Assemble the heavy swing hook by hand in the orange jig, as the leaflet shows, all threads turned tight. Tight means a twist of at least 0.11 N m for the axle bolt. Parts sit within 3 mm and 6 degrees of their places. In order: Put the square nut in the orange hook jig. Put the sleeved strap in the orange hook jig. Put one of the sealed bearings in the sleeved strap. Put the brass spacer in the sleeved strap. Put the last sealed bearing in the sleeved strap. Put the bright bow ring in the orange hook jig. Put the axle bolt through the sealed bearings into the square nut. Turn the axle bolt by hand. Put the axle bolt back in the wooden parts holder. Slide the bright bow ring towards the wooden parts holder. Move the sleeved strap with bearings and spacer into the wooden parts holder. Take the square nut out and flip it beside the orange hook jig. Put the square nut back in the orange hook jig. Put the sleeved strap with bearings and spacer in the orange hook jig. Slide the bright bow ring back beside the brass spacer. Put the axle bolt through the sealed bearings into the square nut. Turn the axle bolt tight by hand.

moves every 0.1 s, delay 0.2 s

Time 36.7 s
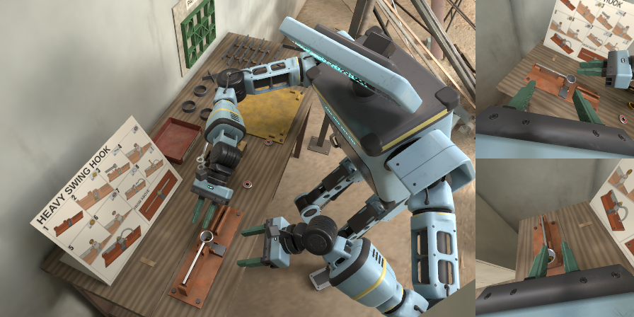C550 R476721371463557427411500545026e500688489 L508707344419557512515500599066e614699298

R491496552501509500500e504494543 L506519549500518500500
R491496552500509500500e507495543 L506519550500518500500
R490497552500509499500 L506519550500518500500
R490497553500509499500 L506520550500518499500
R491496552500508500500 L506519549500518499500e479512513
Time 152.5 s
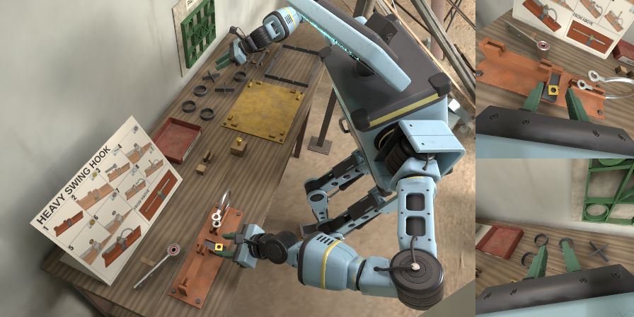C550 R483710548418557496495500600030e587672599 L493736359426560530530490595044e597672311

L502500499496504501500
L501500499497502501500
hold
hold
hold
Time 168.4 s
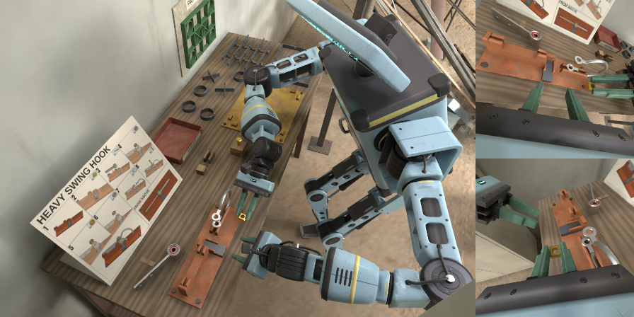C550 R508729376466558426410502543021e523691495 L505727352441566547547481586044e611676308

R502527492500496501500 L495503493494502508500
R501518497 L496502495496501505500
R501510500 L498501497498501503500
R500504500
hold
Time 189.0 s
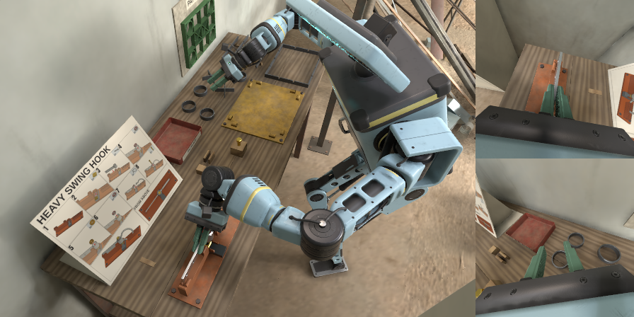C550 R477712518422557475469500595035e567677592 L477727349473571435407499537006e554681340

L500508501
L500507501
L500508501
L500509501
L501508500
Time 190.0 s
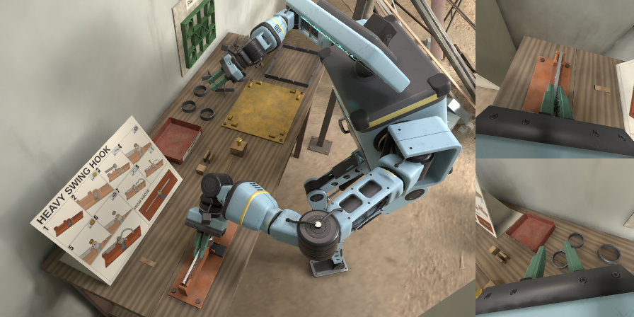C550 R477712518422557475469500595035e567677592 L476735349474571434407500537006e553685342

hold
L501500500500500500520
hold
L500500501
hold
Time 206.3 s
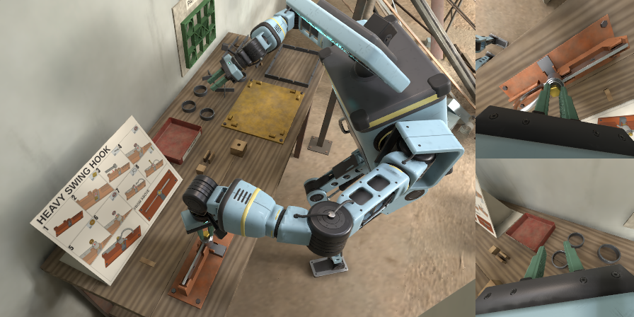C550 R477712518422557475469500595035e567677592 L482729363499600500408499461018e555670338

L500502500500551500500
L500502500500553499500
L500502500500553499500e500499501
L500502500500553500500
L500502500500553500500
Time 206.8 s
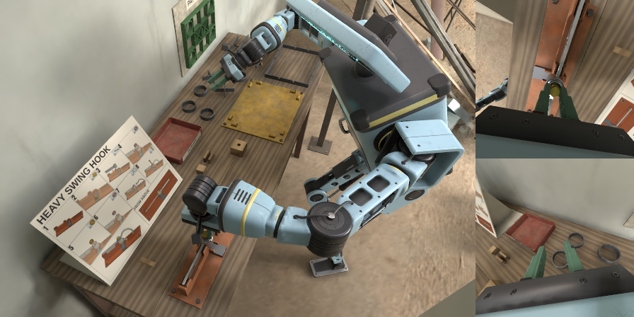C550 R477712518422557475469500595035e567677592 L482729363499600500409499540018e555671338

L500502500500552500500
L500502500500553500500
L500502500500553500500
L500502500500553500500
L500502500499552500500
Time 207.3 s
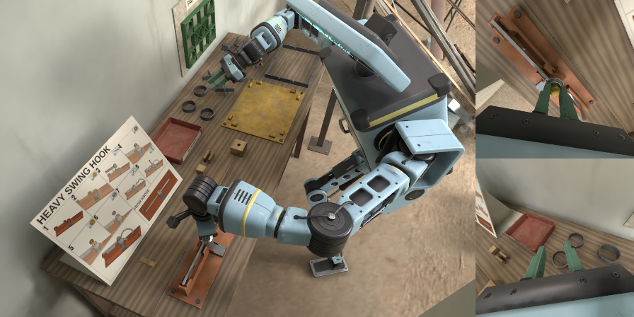C550 R477712518422557475469500595035e567676592 L482729364499600501485499599018e555671338

L500502500499552500500e498498501
L500502500500553499500
L500502499500553499500
L500502500500553500500
L500502500500553500500
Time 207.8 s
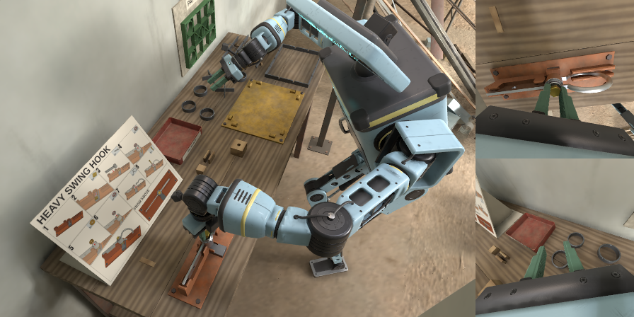C550 R477712518422557475469500595035e567677592 L482729364499600501575500566018e555671338

L500502500499552500500
L500502500499552500500
L499502500500552500500
L499502499500552500500e500498500
L500502500500553500500
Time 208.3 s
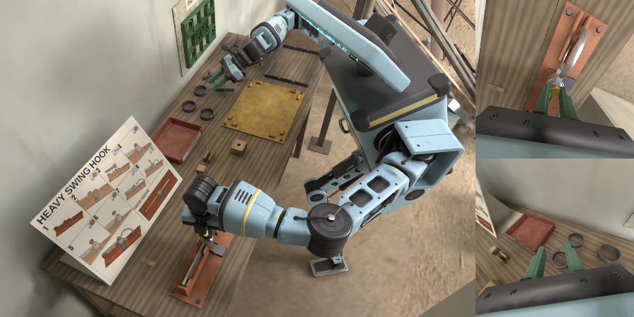C550 R477712518422557475469500595035e567676592 L482729364499600500596501472018e555672338

L500502500500553500500
L500502500500553500500
L500502500500552500500
L500502500500548500500
L500502500500531500500
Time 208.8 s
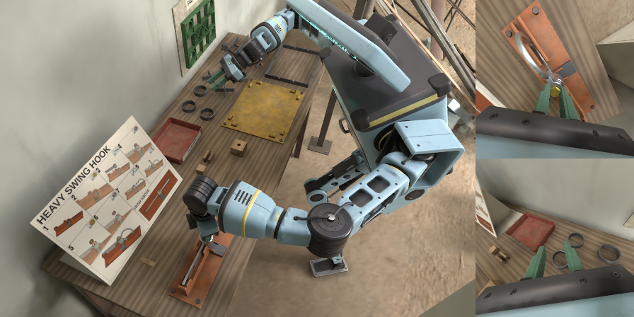C550 R477712518422557475469500595035e567676592 L482729363499600501529501404018e555672338

hold
hold
hold
L500502500500500500510
L500502500500500500508
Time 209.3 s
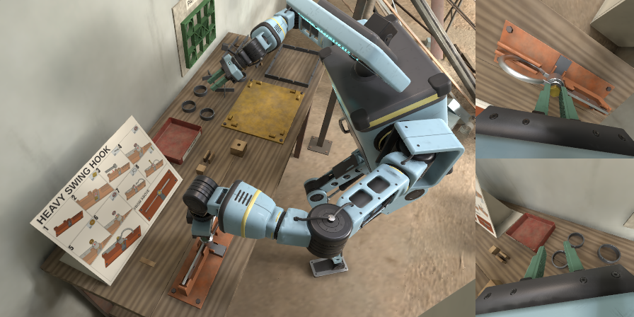C550 R477712518422557475469500595035e567676592 L482729363499600501492501400018e555673338

hold
hold
L500499500500488500500
L500498500500466500500
L499498500500452500500
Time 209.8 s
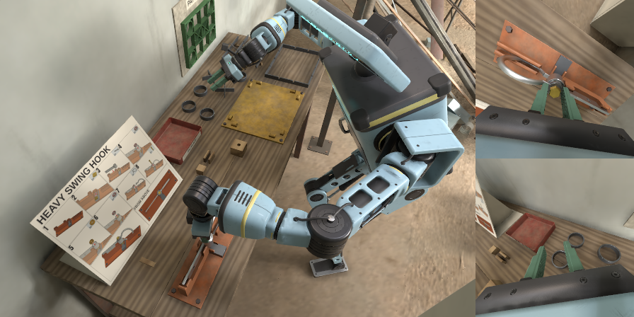C550 R477712518422557475469500595035e567676592 L482730363499600501494501400026e555673338

L500498500500448500500e499496501
L500498500500447500500
L500498500500447500500
L500500500500447500500
L500500500500447501500
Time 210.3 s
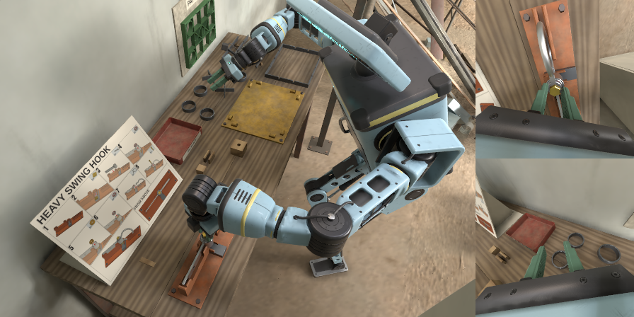C550 R477712518422557475469500595035e567676592 L482729363499600500575501434026e555672338

L500500500500447501500
L500499500500448500500e500497500
L500499500500448500500
L500499500500447500500
L500499500500447501500
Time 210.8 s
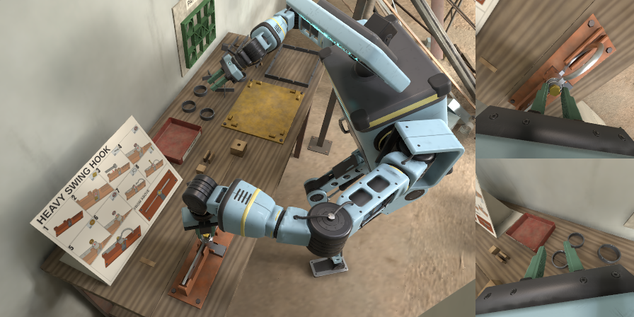C550 R477712518422557475469500595035e567676592 L482729363499600500596501529026e555671338

L500501500500447501500
L500500500501448500500e500498500
L500500500501448500500
L500499500500448500500
L500500500500447500500
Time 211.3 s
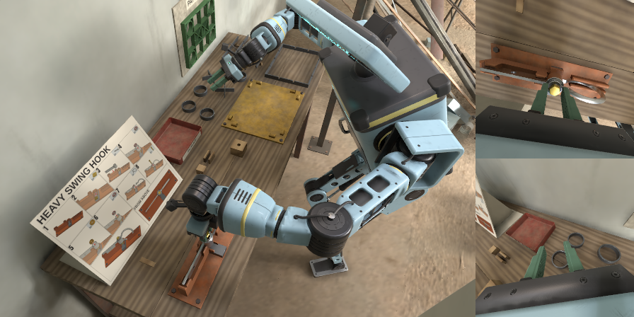C550 R477712518422557475469500595035e567677592 L482728363499600501527499596026e555671338

L500500500500448500500
L500500500500448500500
L500500500500448500500e501495500
L500500500500447500500
L500499500500447500500
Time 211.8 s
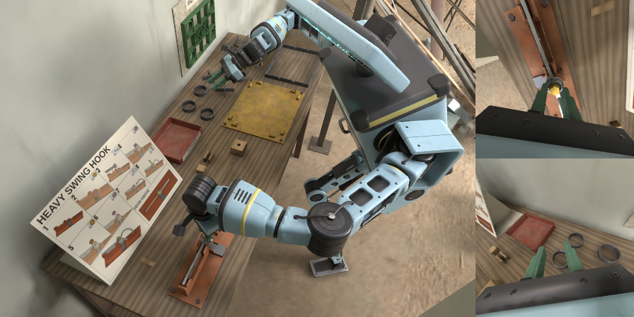C550 R477712518422557475469500595035e567677592 L482728364499600501433499574026e555671338

L500501500500447500500
L500501500500447500500
L500502500500447500500
L500501500500459500500
L500501500500481500500
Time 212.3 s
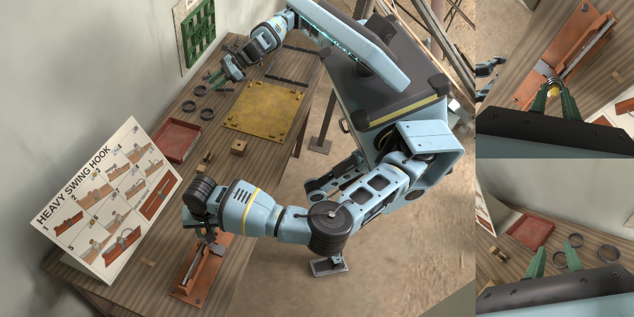C550 R477712518422557475469500595035e567676592 L482729363499600501402499483026e555670338

L500500500
hold
L500500500500500500474
hold
hold
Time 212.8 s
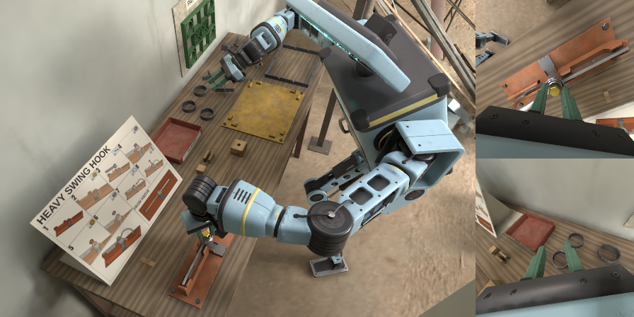C550 R477712518422557475469500595035e567676592 L482729363499600501410500457026e555670338

hold
L500500500500504500500
L500500500500523500500
L500500500500543500500
L500500500500551500500
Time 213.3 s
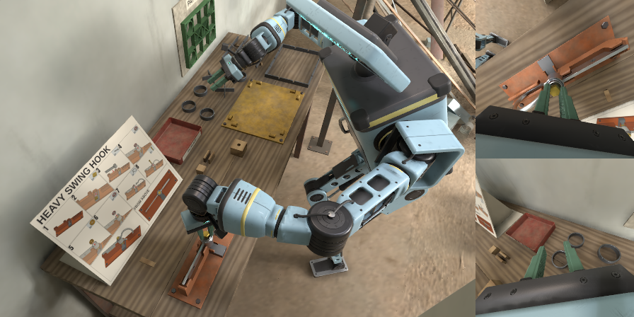C550 R477712518422557475469500595035e567676592 L482729363499600501407499463018e555670338

L500500500500552500500e500498500
L500500500499553500500
L500500500499552500500
L500500500500552500500
L500500500500553500500
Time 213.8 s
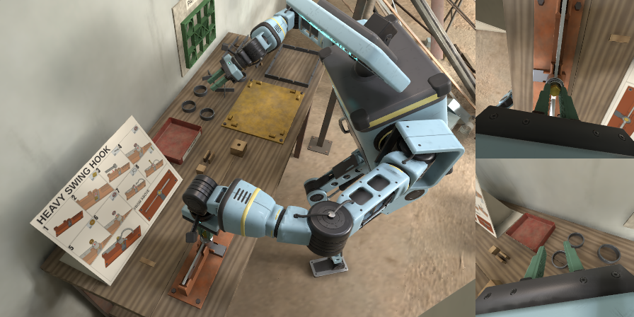C550 R477712518422557475469500595035e567676592 L482729364499600500417499556018e555670338

L500500500500553500500
L500500500500553500500
L500500500500552500500
L500500500499552500500e500499500
L500500500499552500500
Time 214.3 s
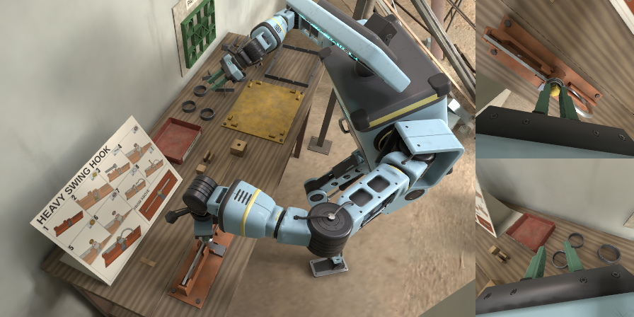C550 R477712518422557475469500595035e567676592 L482729364499600501503499600018e555671338

L500500500500552500500
L500500500500553500500
L500500500500553500500
L500500500500553500500e498498501
L500500500500553500500
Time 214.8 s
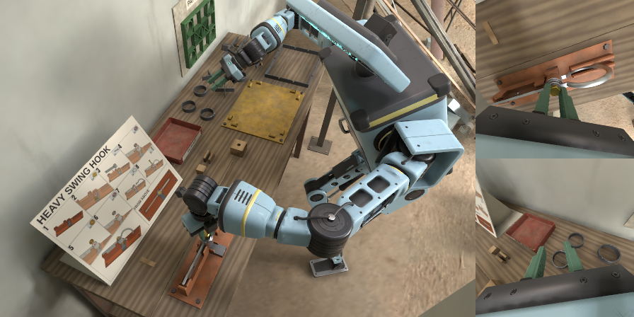C550 R477712518422557475469500595035e567677592 L482729364499600500586501551018e555672338

L500500500500553500500
L500500500500552500500
L499500500499552500500
L499500500499553500500
L500500500500553500500
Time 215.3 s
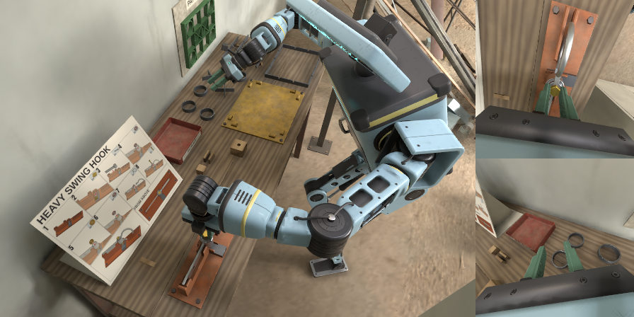C550 R477712518422557475469500595035e567676592 L482729363499600501589501455018e555672338

L500500500500552500500
L500500500500553500500e500497500
L500500500500549500500
L500500500500530500500
L500500500500510500500
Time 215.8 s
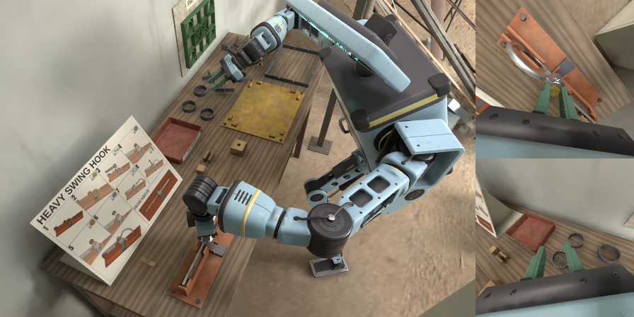C550 R477712518422557475469500595035e567676592 L482729363499600501509501400018e555672338

hold
hold
L500500500500500500510
L500500500500500500508
hold
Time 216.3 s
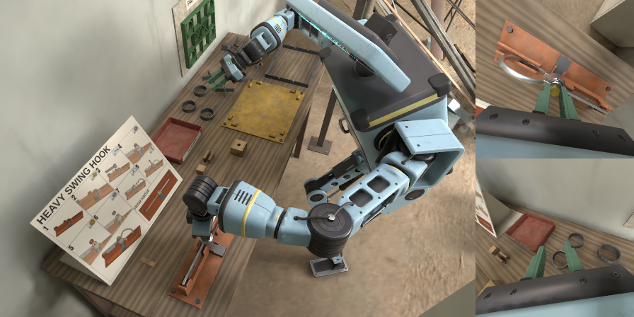C550 R477712518422557475469500595035e567676592 L482729363499600501492500400020e555672338

hold
L500499500500488500500
L500499500500467500500
L500498500500452500500
L500498500500447500500
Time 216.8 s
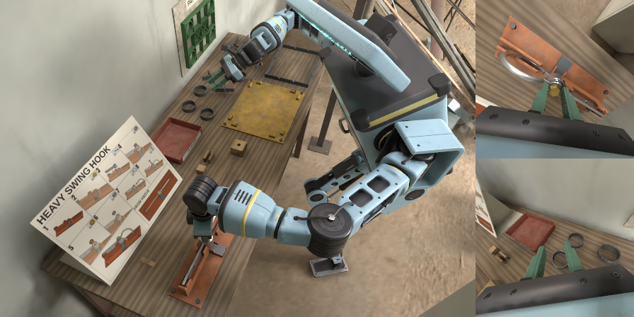C550 R477712518422557475469500595035e567676592 L482729363499600500506501400026e555672338

L500498500500447500500
L500499500500447500500
L500500500500447500500e500498500
L500501500500448501500
L500500500500448501500
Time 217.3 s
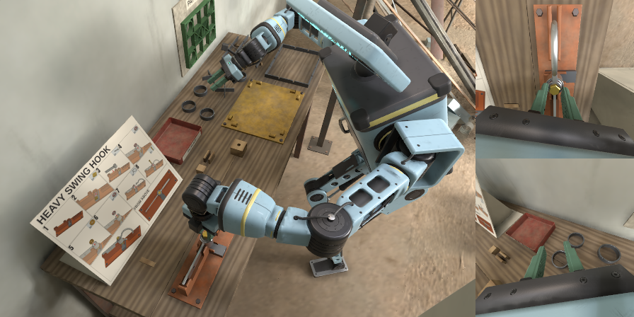C550 R477712518422557475469500595035e567676592 L482728363500600500587500451026e555672338

L500499500500447500500
L500500500500448500500e500496501
L500500500500448501500
L500500500500447501500
L500501500501447500500
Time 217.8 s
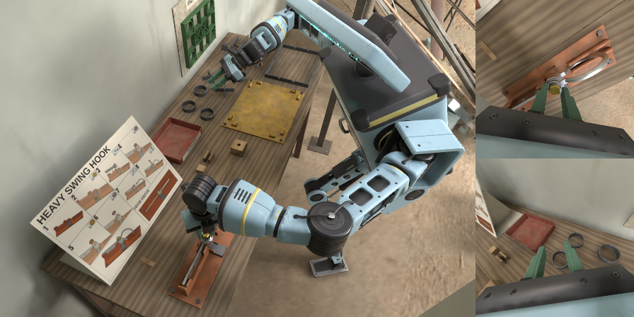C550 R477712518422557475469500595035e567676592 L482728363499600500588501547026e555671338

L500500500501447500500
L500500500500448500500
L500500500500448500500
L500500500500447500500
L500500500500447500500e500496500
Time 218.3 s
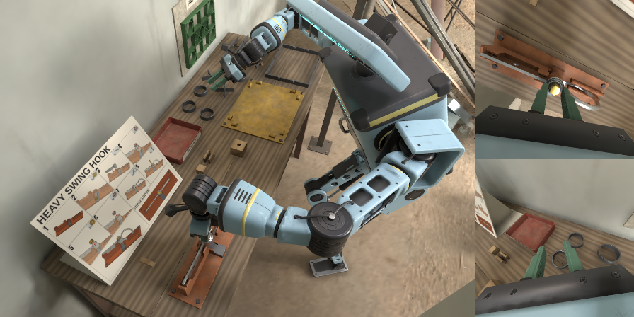C550 R477712518422557475469500595035e567676592 L482728363499600500507500600026e555671338

L500500500500448500500
L500500500500448501500
L500499500500447501500
L500500500500447500500
L500501500500447500500
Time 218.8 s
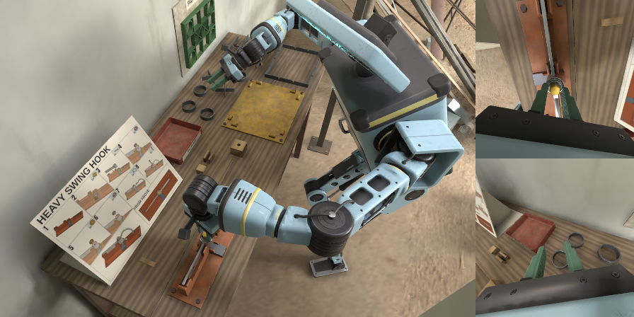C550 R477712518422557475469500595035e567677592 L482728363499600501420499559026e555670338

L500502500500447500500
L500502500500447500500e500496501
L500502500500459500500
L500501500500481500500
L500501500
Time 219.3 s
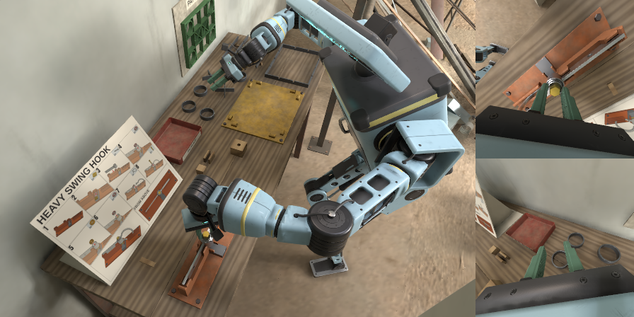C550 R477712518422557475469500595035e567676592 L482729363499600500406499465026e555670338

hold
hold
hold
L500500500500500500474
hold
hold
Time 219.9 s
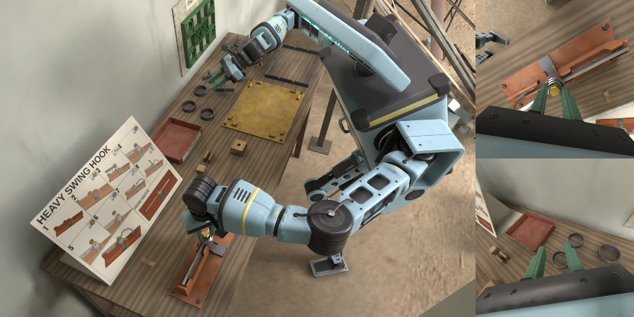C550 R477712518422557475469500595035e567676592 L482729363499600500410499457026e555669339

hold
L500500500500513500500
L500500500500534500500
L500500500500548500500
L500500500500551500500
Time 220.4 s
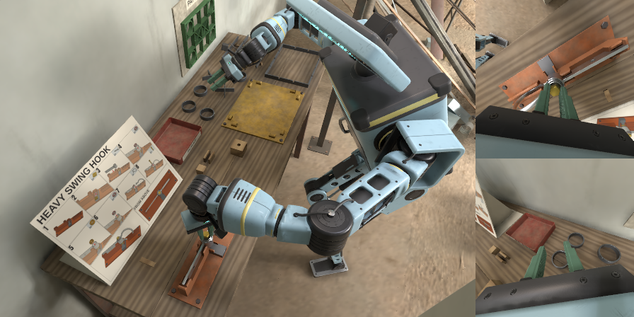C550 R477712518422557475469500595035e567676592 L482729363499600500407499464018e555670339

L500500500500552499500
L500500500500553499500
L500500500500553500500
L500500500500553500500
L500500500500553500500
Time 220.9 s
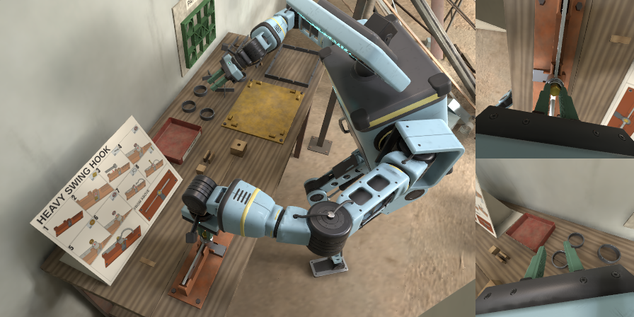C550 R477712518422557475469500595035e567676592 L482729363500600500417499556018e555671339

L500500500500553500500
L500500500500552500500e500497500
L500500500499552500500
L500500500499553500500
L500500500500553500500
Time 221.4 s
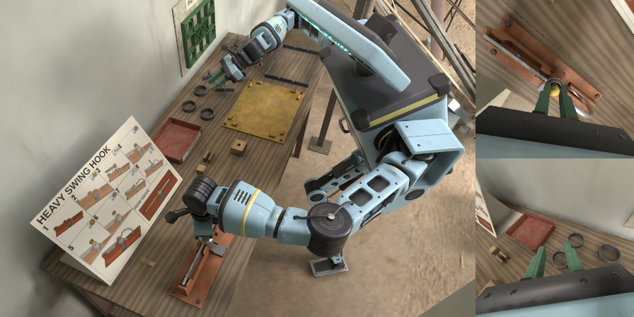C550 R477712518422557475469500595035e567676592 L482729364499600501503499600018e555671338

L500501499500552500500
L500501499500553500500
L500500500500553500500
L500500500499552500500
L500500500499553500500
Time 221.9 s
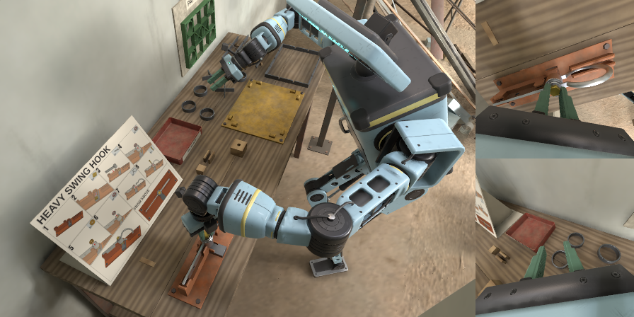C550 R477712518422557475469500595035e567676592 L482729364499600501586500550018e555672338

L499500500500553500500
L499500500500552500500e500497500
L500500500500552500500
L500500500500553500500
L500500500500553500500
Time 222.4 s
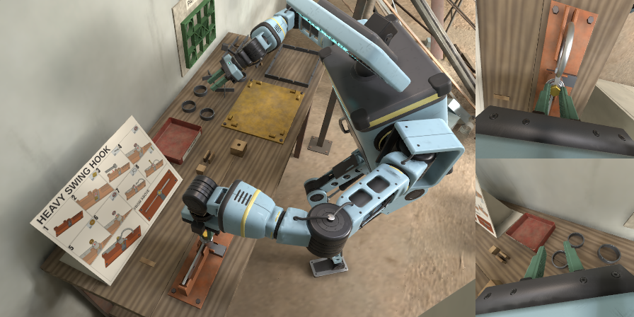C550 R477712518422557475469500595035e567676592 L482729364499600501589501454018e555672338

L500500500500553500500
L500500500500553500500
L500500500500540500500
L500500500500519500500
hold
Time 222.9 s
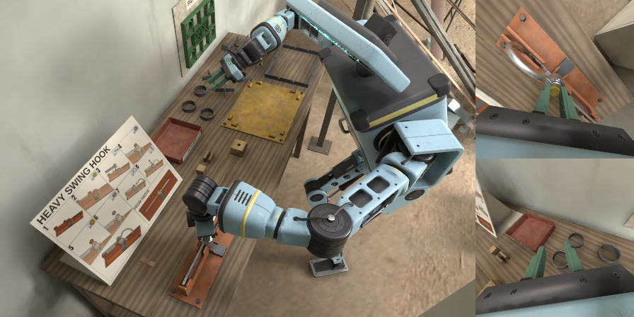C550 R477712518422557475469500595035e567677592 L482729363499600501508501400018e555672338

hold
L500500500500500500510
L500500500500500500508
hold
hold
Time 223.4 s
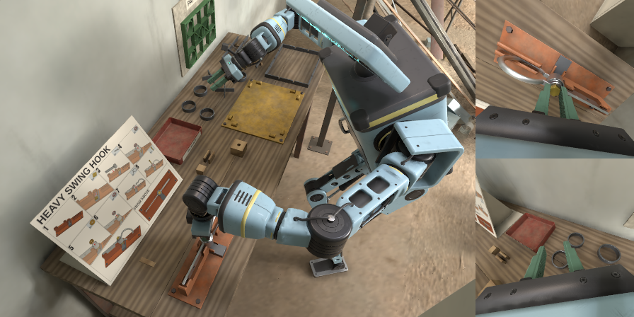C550 R477712518422557475469500595035e567677592 L482729363499600501491500400020e555673338

L500500500500496500500
L500499500500478500500
L500498500500458500500e499495501
L500498500500449500500
L499498500500448501500
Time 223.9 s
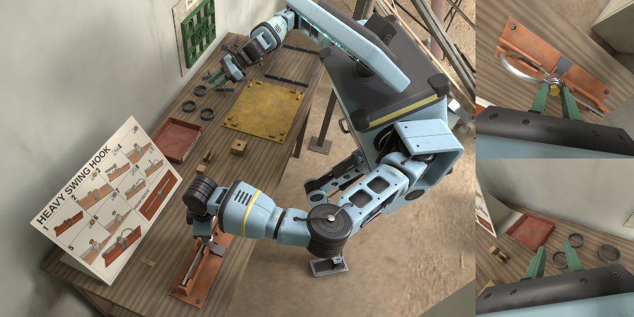C550 R477712518422557475469500595035e567677592 L482729363499600501506501400026e555673338

L500500500500447500500
L500500500500447500500
L500500500500448500500
L500499500500447501500
L500499500500447501500
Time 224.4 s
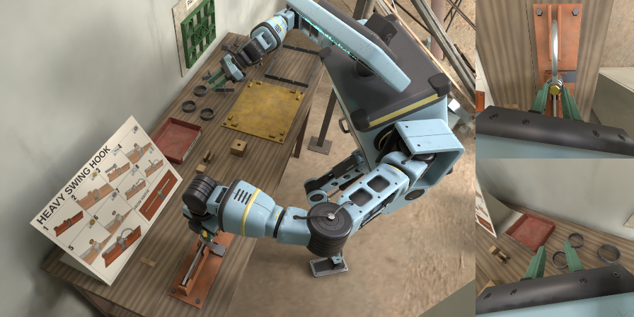C550 R477712518422557475469500595035e567676592 L482729363499600500587501451026e555672339

L500500500500447500500e501496500
L500500500500447500500
L500500500500448501500
L500500500500448501500
L500500500501447500500
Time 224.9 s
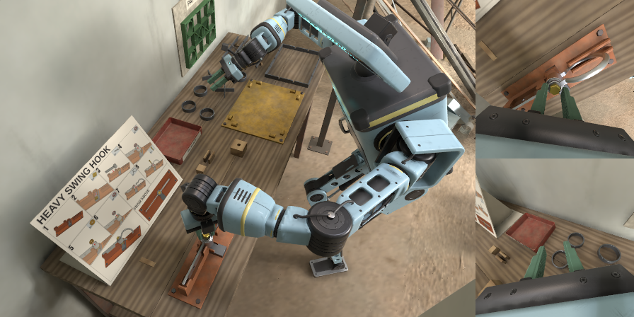C550 R477712518422557475469500595035e567676592 L482728363499600500588500547026e555671339

L500500500501447500500
L500500500500447500500
L500500500500447500500e500497500
L500500500500447500500
L500499500500448500500
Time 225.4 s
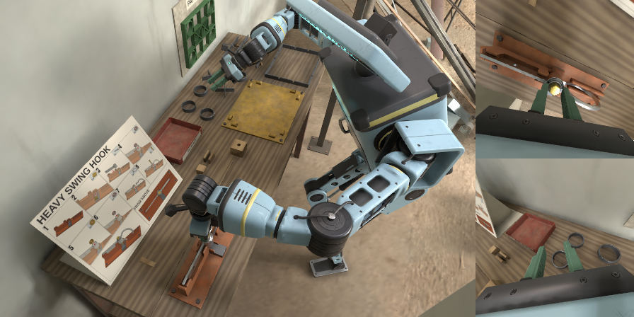C550 R477712518422557475469500595035e567676592 L482728363499600501508500600026e555671338

L500499500500447500500
L500500500500447500500
L500501500500447500500
L500501500500447500500e501496500
L500501500500448500500
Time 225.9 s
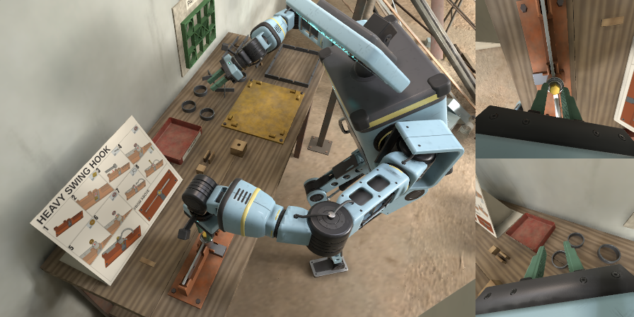C550 R477712518422557475469500595035e567677592 L482728363499600501420499559026e555670338

L500501500500447500500
L500503500500451500500
L500501500500470500500
hold
L500500500500499500500
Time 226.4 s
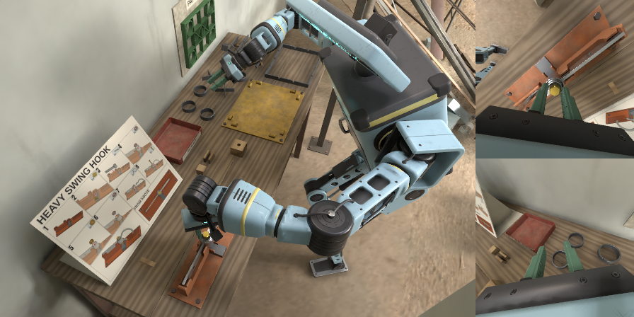C550 R477712518422557475469500595035e567676592 L482729363499600501406499466026e555670338

hold
L500500500500500500474
hold
hold
hold
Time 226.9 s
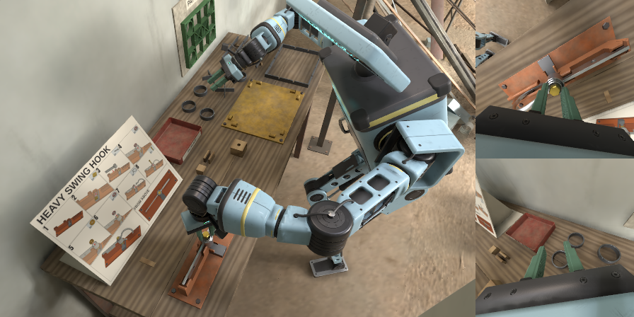C550 R477712518422557475469500595035e567676592 L482729363499600501410500457019e555670338

L500500500500512500500
L500500500500533500500
L500500500500548500500
L500500500500553500500
L500500500499552500500
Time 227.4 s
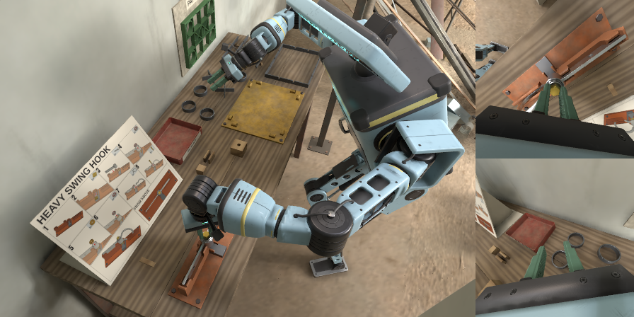C550 R477712518422557475469500595035e567676592 L482729363499600501402499479018e555670338

L500500500499552500500
L500500500500553500500
L500500500500553500500e500497500
L500500500500553500500
L500500500499553500500
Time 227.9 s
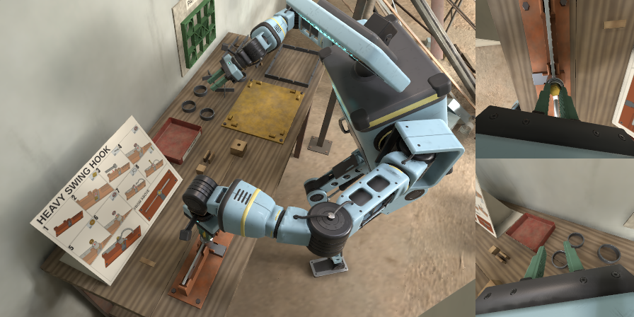C550 R477712518422557475469500595035e567676592 L482729364499600500430499572018e555671338

L500500500499552500500
L500500500500553500500
L500500500500553499500
L500500500500552500500
L500500500500553500500
